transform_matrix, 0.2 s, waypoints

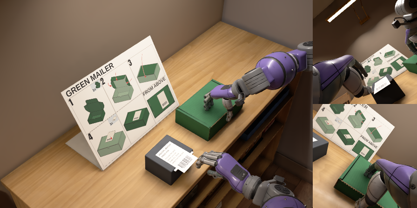R 543 -6 82, 2 0 -100, 100 -9 2, 73, tips 14 2 124, 21 89 125, 4 91 125, -12 89 122. L 432 270 140, 76 -5 -64, -64 4 -77, 28, tips 15 -25 124, 21 -68 125, 4 -68 126, -12 -69 121. Base. Camera 150 934 1035, 42 -60 -68, -82 -58 0
right matrix: 0.092 0.996 0.019 0.543 0.996 -0.092 -0.001 -0.006 0.000 0.019 -1.000 0.082; gripper: 0.073; thumb: 0.014 0.002 0.124; index: 0.021 0.089 0.125; middle: 0.004 0.091 0.125; ring: -0.012 0.089 0.122
left matrix: -0.063 -0.643 0.764 0.432 -0.998 0.041 -0.048 0.270 0.000 -0.765 -0.644 0.140; gripper: 0.028; thumb: 0.015 -0.025 0.124; index: 0.021 -0.068 0.125; middle: 0.004 -0.068 0.126; ring: -0.012 -0.069 0.121
base: 0.000 0.000 0.000

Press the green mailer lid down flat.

right matrix: 0.091 0.996 0.003 0.542 0.996 -0.091 0.000 -0.007 0.000 0.003 -1.000 0.104; gripper: 0.066; thumb: 0.015 0.006 0.124; index: 0.021 0.085 0.125; middle: 0.004 0.085 0.126; ring: -0.012 0.086 0.122
left matrix: -0.061 -0.645 0.762 0.449 -0.998 0.038 -0.048 0.270 0.002 -0.763 -0.646 0.110; gripper: 0.027; thumb: 0.015 -0.026 0.124; index: 0.021 -0.067 0.125; ring: -0.012 -0.068 0.121
